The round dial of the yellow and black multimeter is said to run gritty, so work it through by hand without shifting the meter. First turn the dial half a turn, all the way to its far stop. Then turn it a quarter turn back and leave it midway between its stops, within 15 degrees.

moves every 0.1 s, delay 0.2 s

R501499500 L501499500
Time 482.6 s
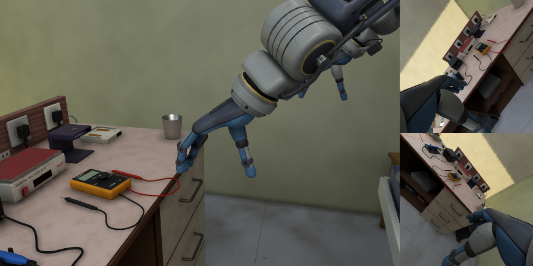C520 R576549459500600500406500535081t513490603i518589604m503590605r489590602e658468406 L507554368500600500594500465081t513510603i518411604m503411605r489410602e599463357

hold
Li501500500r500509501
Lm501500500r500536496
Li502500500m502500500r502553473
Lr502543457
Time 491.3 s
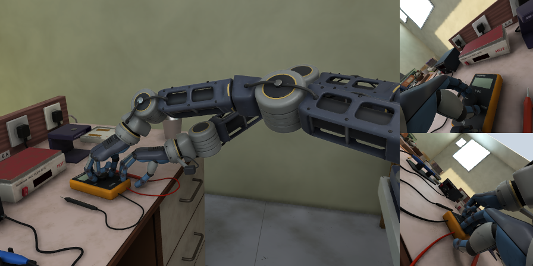C520 R455600446445583490418444493025t512521604i518558605m503560606r490558602e572550488 L437596447483598513586509550027t513479605i520439606m505438606r492466556e543542419

Rm500490499 L500498499497516498500
L500497499495529498500r500500498
Rm500490498 L500497500492540499500t500483495m500507498r500500498
L500497500490544500500r500500498
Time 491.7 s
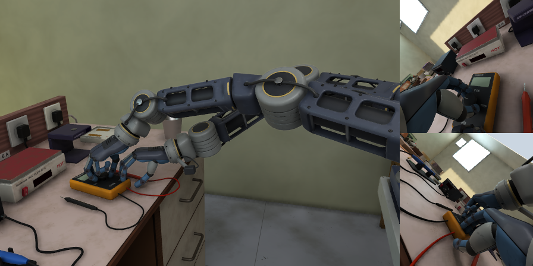C520 R455600446444583490418444493025t512521604i518558605m503560606r490558602e572550488 L437596447486598512591508540023t514477604i520441605m505441604r492466553e543540419

Rm501489498 L500497500490544501500r500500498
L501497500491544502500
L501497500491544504500r500499498
L501497500492545506500
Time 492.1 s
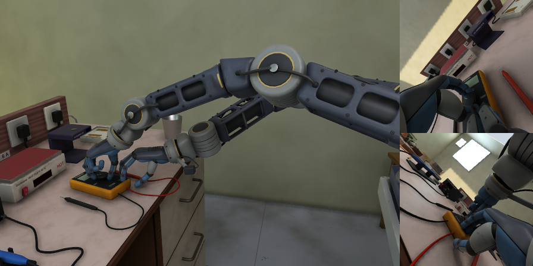C520 R455600446444583490418444493025t512521604i518558605m503560606r490558602e572550488 L437597447492600505597509478022t513476604i520442605m505441605r492466551e538527408

Rm499488497 L501497501493545507500
L501496500495537506500m500509497r500499498
L501496500497525505500
L501497500499513503500
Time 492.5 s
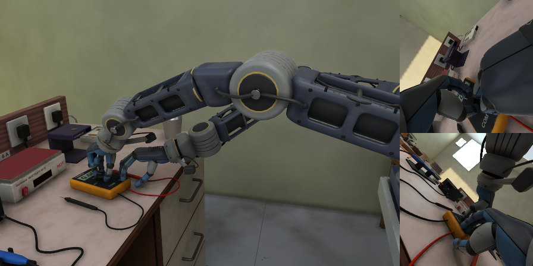C520 R455600447444583490418444494025t512521604i518558605m504560606r490558602e572550488 L437597447486599499562508422023t513476604i520442605m505440605r492465549e527529390

R502509500m501487497 L501497500500505501500
hold
hold
L501496500
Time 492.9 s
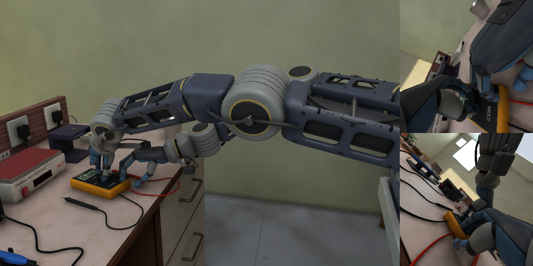C520 R455600446445583490418444493025t512521604i518558605m503559605r490558602e572549488 L437596447481598501541508409023t514476604i521442605m505440605r492464547e524534386

R502509499
Rm500487497
Rm500486497 L501495500
L501494500
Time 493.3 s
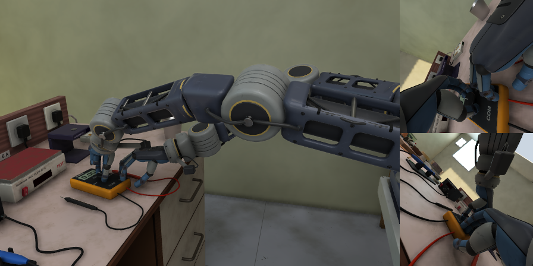C520 R455600447445583490417444494025t512521604i518558605m503559605r490558602e572549488 L437596447481598501541508409023t514476604i521442605m505440605r492464547e524534386

R502510499 L501495500
hold
hold
Rm501486497 Lt499491498i499505499m500505498
Lt500499500i500501500m500501500
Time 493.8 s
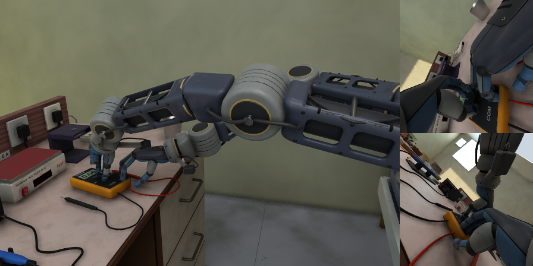C520 R455600447444583490418444493025t512521604i518558605m503559605r490558602e572549488 L437596447481598501541508409023t514476604i521442605m505440605r492464547e524533386

Lt500502500i500498500m500498500
R502510499 Lt500503500i500496500m500496500
Lt500502499i500496500m500495500
Li500498500m500497500
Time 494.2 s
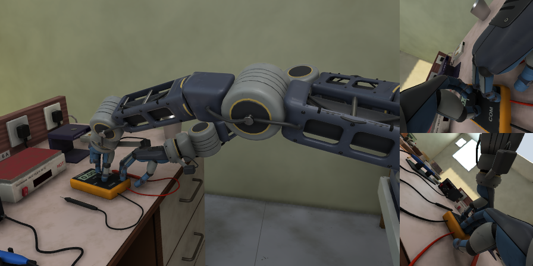C520 R455600447444583490418444493025t512521604i518558605m503559606r490558602e572549488 L437595447481598501541509409029t514481605i521440605m505439605r492464547e524533386

Rm500485496
Lt499503500r500501503
Li499499500r500502505
Rm501485495 Lr500502505
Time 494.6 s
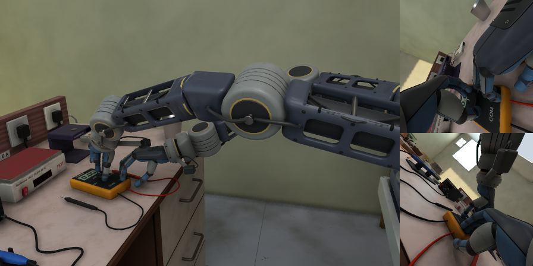C520 R455600447444583490418444493025t512521604i518558605m503559606r490558602e572549488 L437595447481598501541509409033t514482604i521437605m505436605r492464547e524533386

Lt499502500r500501505
hold
L501499500501497500500
L501499500501490498500r500500501
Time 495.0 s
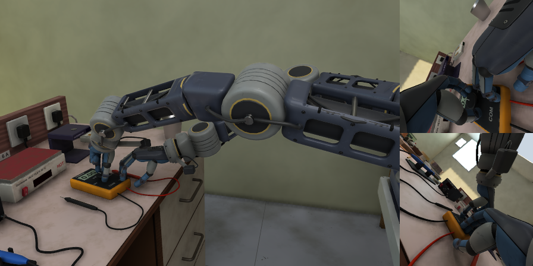C520 R455600447444583490418444493025t512521604i518558605m504559605r490558602e572549488 L437595447481598501541509409036t513485604i520436605m505436605r492467553e524533386

L501499500502479496500r500500501
L500499500505466494500
L500499500507458494500
L500499499508455494500
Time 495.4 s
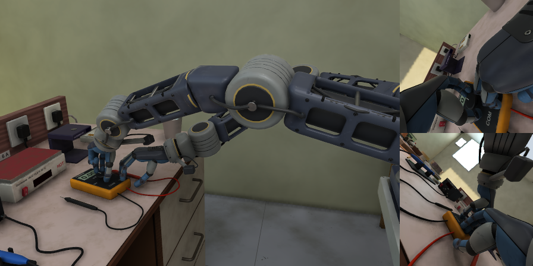C520 R455600447444583490418444494025t512521604i518558605m504559605r490558602e572549488 L437595447485599500561509421037t513485604i520436605m505436605r492467555e526530388

L500498499509454496500
Rm500485495 L501498499510454498500
L501498499510454499500
L501499499510454501500
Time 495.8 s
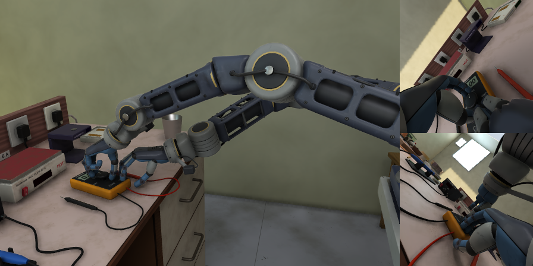C520 R455600447444583490418444494025t512521604i518558605m504559605r490558602e572549488 L437596447492600505597509478037t513485604i520436605m505436605r492467555e536526405

Rm500485495 L502499500509459502500
L502499500506470502500
L502500499503482502500
L501500499501492501500
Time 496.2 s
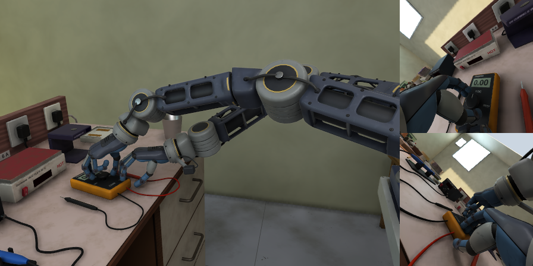C520 R455600447444583490418444493025t512521604i518558605m504558605r490558602e572549488 L437595447485598513591508540037t513485604i520436605m505436605r492467555e543537418

hold
hold
L501499499
hold
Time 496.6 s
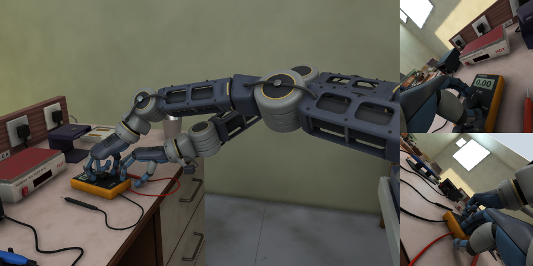C520 R455600447444583490418444493025t512521604i518558605m504558605r490558602e572549488 L437595447483598512586509550037t513485604i520436605m505436605r492467555e542542419

hold
Rm500484496
hold
L500500499
L500501498
L500501498
hold
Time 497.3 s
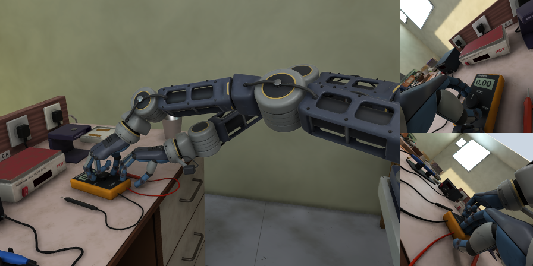C520 R455600446444583490418444493025t512521604i518558605m503558605r490558602e572549488 L437595447483598512586509550037t513485604i520436605m505436605r492467555e542542419

hold
hold
L501499502t500496500i500504500m500505500
L501499503
Lt500496500i500504500m500505500
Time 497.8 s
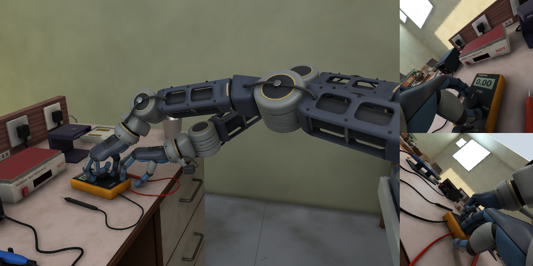C520 R455600446444583490418444493025t512521604i518558605m503558605r490558602e572549488 L437596447483598512586509550037t513485604i520436605m505436605r492467555e542542419

L501499500t500497501i500504501m500505500
Lt500497500i500504500m500500499
Rm501485495 Lt500496500i500499500m500500499
Li500503499m500504499
Lt501490497i499507498m500508498r500499498
Rm500485495 Lt501484495i499511497m500511497r500500497
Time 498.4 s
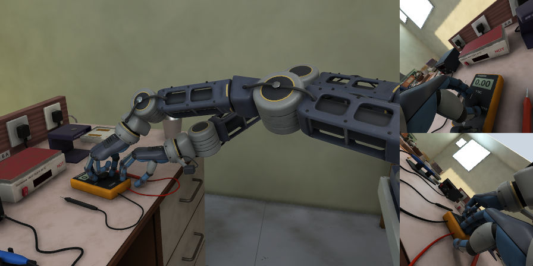C520 R455600447444583490418444493024t512521604i518558605m503558605r490558602e572549488 L437596448483598512586509550028t513480605i520440606m505440605r492467555e542543418

Lt502482495i499511498m500511497
Lr500500498
Li498509498r500500498
L501497500m499508497r500500498
Rm500486496 Lr500500498
L501497500
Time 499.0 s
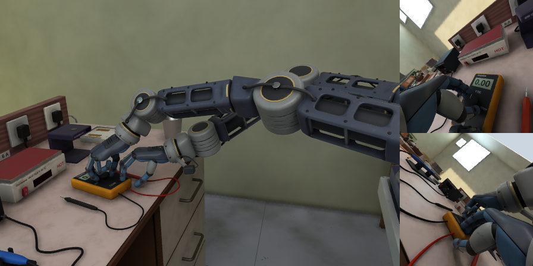C520 R455600447444583490418444493024t512521604i518558605m503557605r490558602e572549488 L437596448483598512586509550023t513479604i520443605m506443605r492466551e542543418

Rm501487497 Lt502482495r500499498
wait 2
L501497500499508499500r500499498
Rm500488497 L500497500497517499500
L500497500494529499500
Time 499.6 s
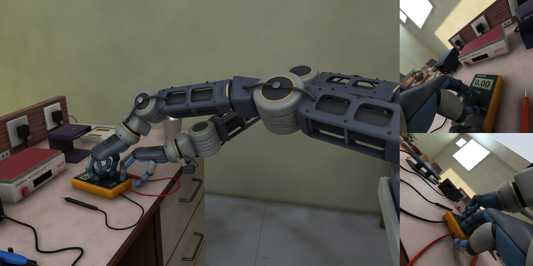C520 R455600447444583490418444493024t512521604i518558605m503557605r490558602e572549488 L437596448483598512586509550023t512479604i520443605m504443605r492465549e542543418

Rm500488498 L500497499491539498500e495472487
Rm501488498 L500497499490543499500
L500498499490544501500
Rm501489498 L501498500491544502500
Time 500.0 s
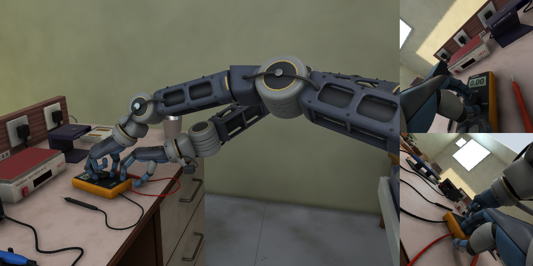C520 R455600447445583490418444493024t512521604i518558605m503557605r490558602e572549488 L437596448490599509599509511023t514479604i520443605m504443605r492464547e542533416

L501497500491544504500
L501497500492545506500t499484495r500499500
L501496500493546507500
L500496499495542507500
